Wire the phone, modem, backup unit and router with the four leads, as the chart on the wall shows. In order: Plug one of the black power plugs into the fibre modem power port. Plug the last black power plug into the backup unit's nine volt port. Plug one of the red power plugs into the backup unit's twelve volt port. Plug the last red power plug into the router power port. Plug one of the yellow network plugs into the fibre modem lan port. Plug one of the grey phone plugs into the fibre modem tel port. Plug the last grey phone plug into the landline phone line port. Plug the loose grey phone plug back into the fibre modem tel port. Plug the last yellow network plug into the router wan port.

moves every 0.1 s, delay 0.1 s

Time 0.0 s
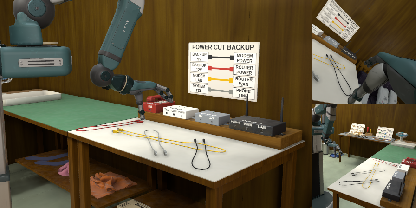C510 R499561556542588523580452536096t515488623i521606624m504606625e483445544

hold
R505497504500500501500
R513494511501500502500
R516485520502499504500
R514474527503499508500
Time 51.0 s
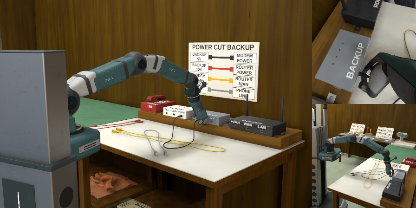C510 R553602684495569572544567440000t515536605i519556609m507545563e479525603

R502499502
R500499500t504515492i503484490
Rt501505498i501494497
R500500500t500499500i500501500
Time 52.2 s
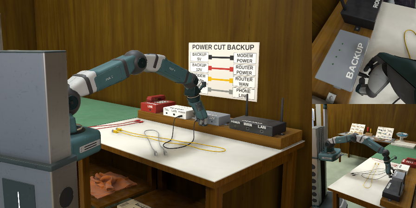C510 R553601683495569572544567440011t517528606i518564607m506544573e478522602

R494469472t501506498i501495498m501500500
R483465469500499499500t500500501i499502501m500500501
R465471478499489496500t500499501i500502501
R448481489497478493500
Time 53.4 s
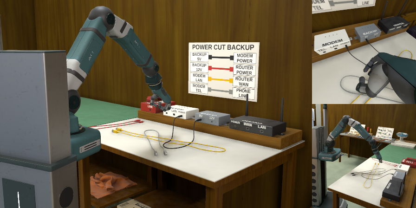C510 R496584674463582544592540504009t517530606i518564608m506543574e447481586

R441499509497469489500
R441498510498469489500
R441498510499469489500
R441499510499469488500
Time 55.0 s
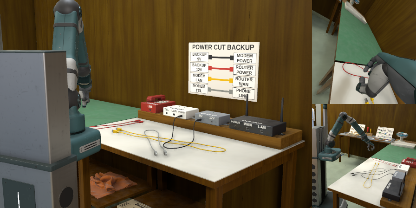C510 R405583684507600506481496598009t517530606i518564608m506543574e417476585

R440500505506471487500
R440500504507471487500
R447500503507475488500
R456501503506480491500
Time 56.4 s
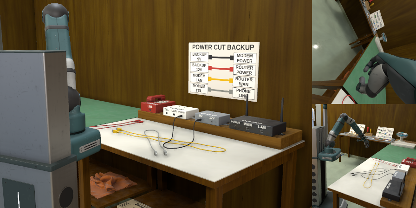C510 R374584687524593529431496572009t517530606i518564608m506543574e406479588

B482501454
R501499499 B476501440
B473502433
B474502433
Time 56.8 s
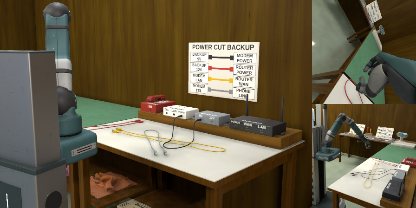C510 R393584683528593525442496581009t517530606i518564608m506543574e410479581

B477502439
B482501455
B489501474
B498500487
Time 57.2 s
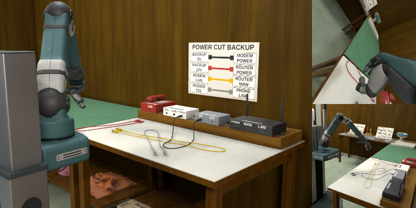C510 R410583678532593521454496589009t517530606i518564608m506543574e413479575

R500500501 B511500486
B526500472
R502501501 B540499455
R503501501 B550498441
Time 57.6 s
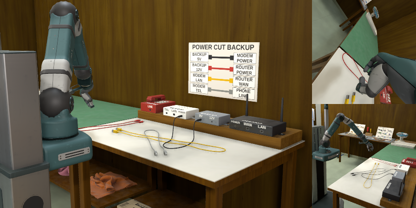C510 R429583683533593518461496592009t517530606i518564608m506543574e424479580

B556497433
B560497429
R501500500 B558497430
B553497437
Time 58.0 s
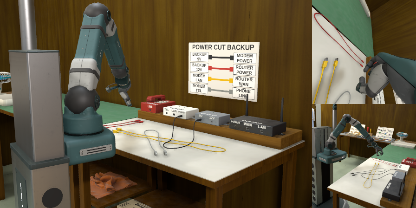C510 R479584691536593511480496598009t517530606i518564608m506543574e453479591

B543498448
B531499463
R498499499 B517499480
R497499499
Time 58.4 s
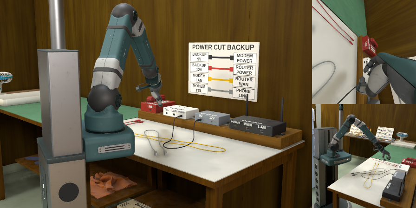C510 R509584691537593507491496600009t517530606i518564608m506543574e471479594

hold
hold
R501500500
hold
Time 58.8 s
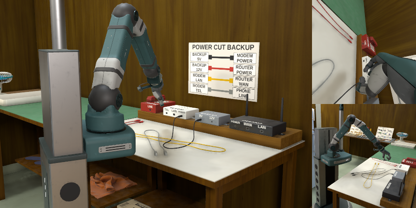C510 R508584691537593507491496600009t517530606i518564608m506543574e471479594

hold
hold
hold
R491500509500498500500
R482501520500495500500
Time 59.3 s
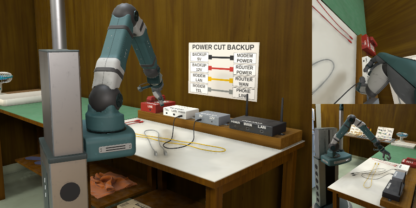C510 R508583691537593507491496600009t517530606i518564608m506543574e471480595

R472502530500493500500
R466503537500492500500
R461505543500491500500
R459508547500491500500
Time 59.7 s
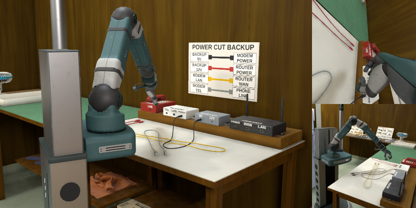C510 R496584704536593510481497598009t517530606i518564608m506543574e468485603

R459511549501492500500
R460513550501492500500
R463517550501493500500
R465521549501494500500
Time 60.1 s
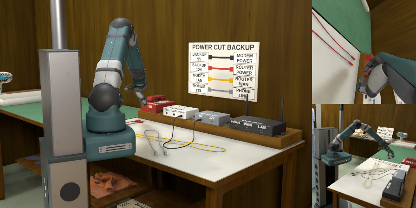C510 R480589725535593514469497595009t517530606i518564608m506543574e464497617

R471524540501495500500
R478524529501496500500
R487522516
R495519507
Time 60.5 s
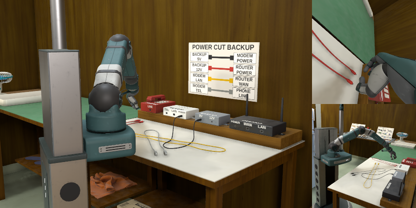C510 R470599740534593516463497593009t517530606i518564608m506543574e461511627

R499511502
R499504500
hold
hold
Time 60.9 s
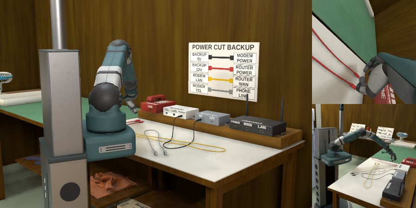C510 R469603741534593517463496593009t517530606i518564608m506543574e461513628

hold
R505503500500504503500
R510507500500507505500
R515511500500511508500
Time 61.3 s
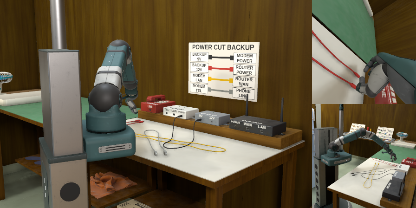C510 R471604741531594515468495595009t517530606i518564608m506543574e462513629

R518513501500513509500
R518517501500513509500
R516520501500511508500
R510520500500507505500
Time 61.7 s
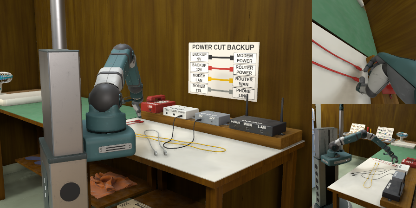C510 R478611741521597511486492599009t517530606i518564608m506543574e465519631

R504517500
R501513500
R501510500t500505500i500495500
hold
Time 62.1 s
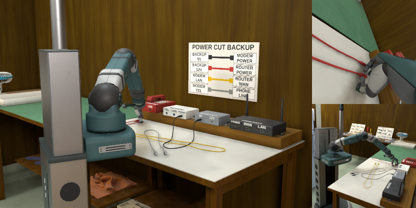C510 R479617741520598510488492599008t517531606i518563608m506543574e466522632

Ri500495500
Ri500495500
Ri500495500
Rt500498500i500499499
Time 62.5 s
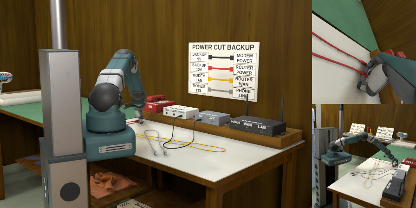C510 R479617741520597510488492599001t517534606i518558609m506543574e466522632

R500501500500501501500t500499499i500499498m500500498
R501503500500507506500t501502499i501497499m500500497
R501504499499513511500m500500497
R501505499500516514500t501502500i500498500m500500497
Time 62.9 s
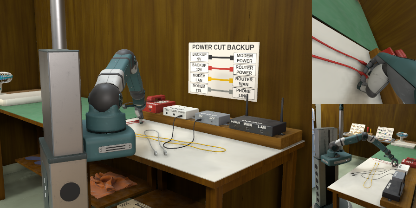C510 R478618741513599508498492600001t517534606i519557608m506543572e466523632

R501505499500516514500m500500497
R501505499500510509500
R501505499500504503500
hold
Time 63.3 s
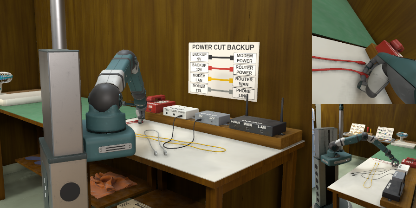C510 R478618741501600508514492599000t517535605i519557608m506543569e467523632

hold
Rt501501500i500498499m500501499
R500504499499499499500t501503499i500496498m500501498
R500503500499492493500i501496498m500500497
R500502500499485487500m500500497
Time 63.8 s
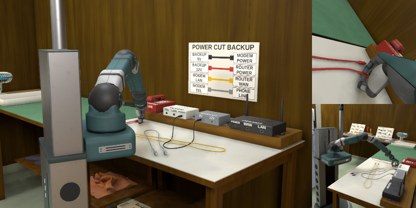C510 R478618741504600508509492599000t517535605i519557607m506544567e467523633

R499501500500481483500m500500497
R499501499501480483500
R499500499502481483500
R500500499503482483500m500501499
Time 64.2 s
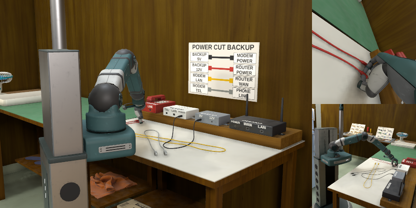C510 R479618741525596513481492598000t518535605i519557607m506544564e465522632

R500500500505483483500
R499500500506484483500
R499501499507486484500
R499501499507487485500
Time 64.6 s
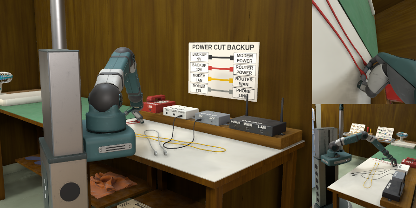C510 R479617742543586528457492590001t518535605i519557607m506545563e464520632

R500501499508489485500
R500501499509489485500
R500501499510491485500
R500501499509492487500
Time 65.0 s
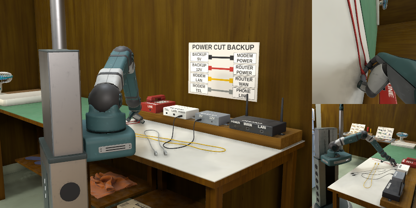C510 R479616742554571545442492581001t518535605i519557607m506545563e463519631

R500501499506495492500
R501501500
hold
R501501500500500500500
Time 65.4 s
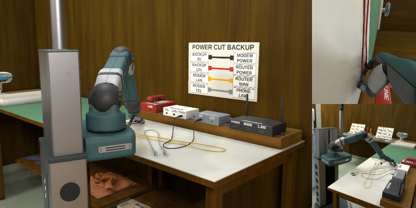C510 R479616742557564551438492578001t518535605i519557607m506545563e463520632

hold
Rt501505499i501494497
Ri501493497
R500500500t501506498
R500498500
